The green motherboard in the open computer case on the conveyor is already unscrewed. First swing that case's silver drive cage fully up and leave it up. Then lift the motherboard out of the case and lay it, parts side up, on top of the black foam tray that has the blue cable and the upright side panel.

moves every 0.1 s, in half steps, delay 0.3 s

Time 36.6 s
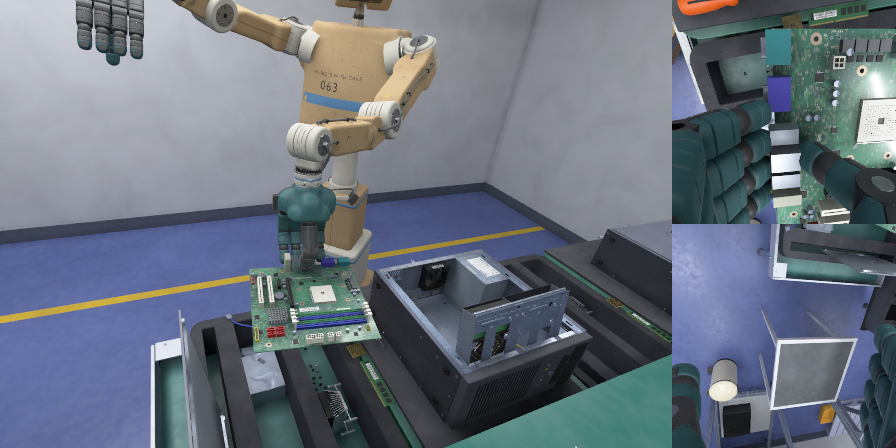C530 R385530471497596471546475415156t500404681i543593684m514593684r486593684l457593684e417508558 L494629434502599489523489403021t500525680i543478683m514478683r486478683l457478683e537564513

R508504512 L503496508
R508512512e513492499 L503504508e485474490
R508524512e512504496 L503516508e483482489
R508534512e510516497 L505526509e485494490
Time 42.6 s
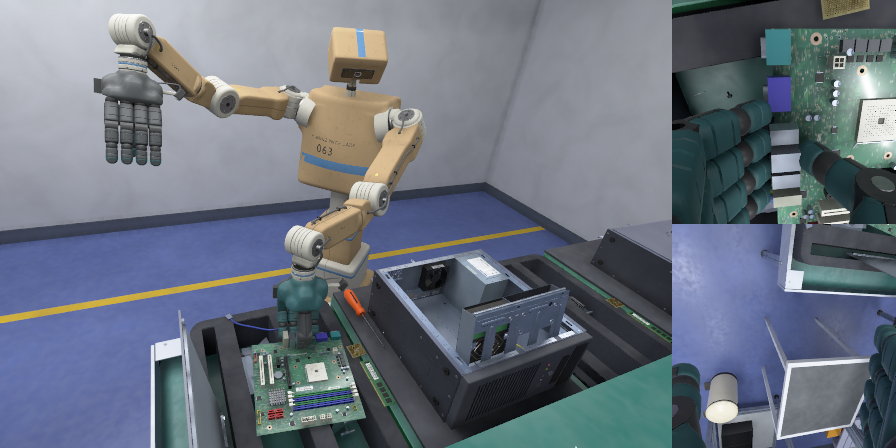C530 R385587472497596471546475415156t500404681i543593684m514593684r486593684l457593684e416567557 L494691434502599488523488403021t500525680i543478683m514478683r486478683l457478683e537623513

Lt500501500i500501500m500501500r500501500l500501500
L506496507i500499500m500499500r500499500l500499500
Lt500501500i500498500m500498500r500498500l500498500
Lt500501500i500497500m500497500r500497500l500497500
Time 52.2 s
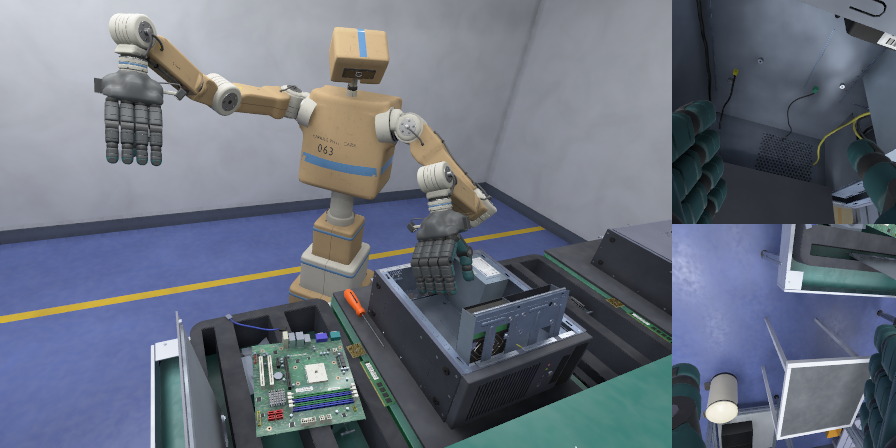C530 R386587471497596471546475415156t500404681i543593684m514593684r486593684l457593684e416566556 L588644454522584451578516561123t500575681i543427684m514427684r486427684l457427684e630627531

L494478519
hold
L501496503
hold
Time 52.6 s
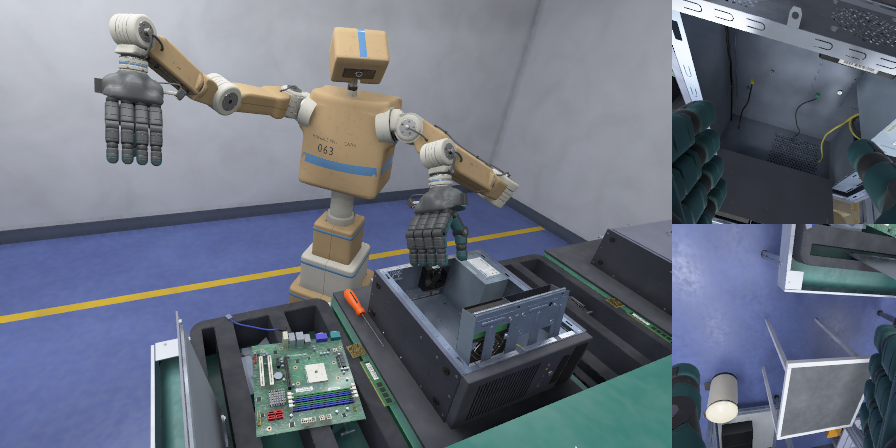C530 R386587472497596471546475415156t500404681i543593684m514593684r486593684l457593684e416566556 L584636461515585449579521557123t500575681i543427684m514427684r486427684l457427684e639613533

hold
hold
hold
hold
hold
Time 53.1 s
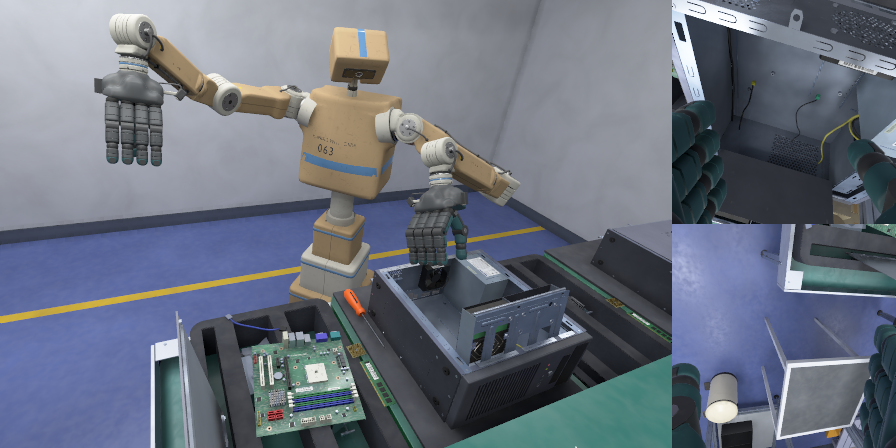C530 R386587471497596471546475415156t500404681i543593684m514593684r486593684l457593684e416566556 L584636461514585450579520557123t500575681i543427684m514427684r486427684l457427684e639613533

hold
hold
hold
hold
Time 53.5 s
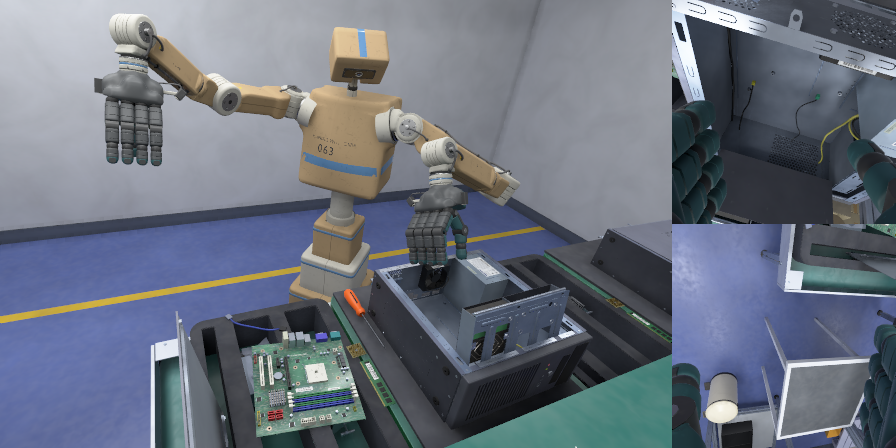C530 R386587471497596471546475415156t500404681i543593684m514593684r486593684l457593684e416566556 L584636461514585450579520557123t500575681i543427684m514427684r486427684l457427684e639613533

hold
hold
hold
hold
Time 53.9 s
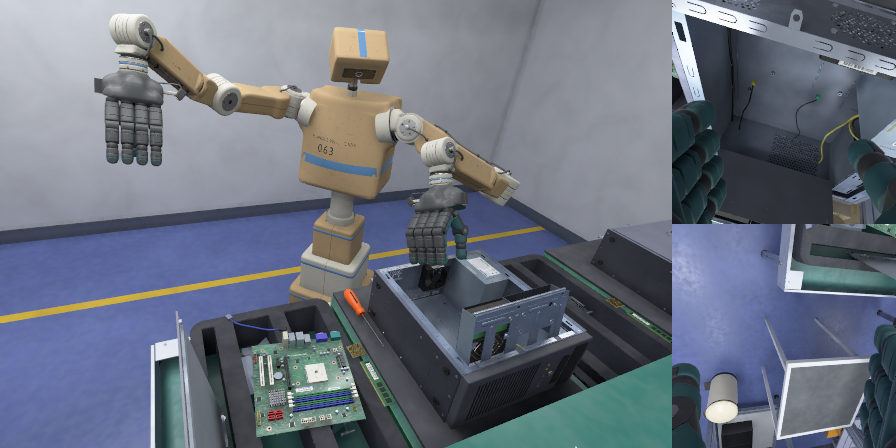C530 R386587471497596471546475415156t500404681i543593684m514593684r486593684l457593684e416566556 L584636461514585450579520557123t500575681i543427684m514427684r486427684l457427684e639613533

done
